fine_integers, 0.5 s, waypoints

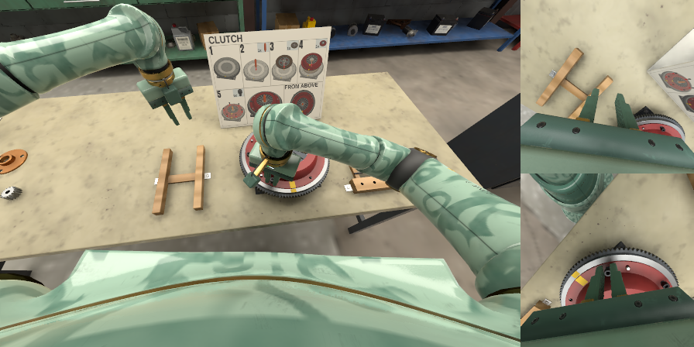R 353 -26 92, 1 0 -100, 38 93 0, 12. L 522 245 159, 1 0 -100, 62 -79 0, 30. Base. Camera 128 2 529, 49 1 -87, 2 -100 0
35289,-2622,9164,5991,30775,42,1209,52156,24491,15910,29654,10274,92,3010,0,0,0

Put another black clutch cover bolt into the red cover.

35314,-2586,8424,5990,30758,47,0,52149,24490,15914,29660,10265,119,3010,0,-2,0
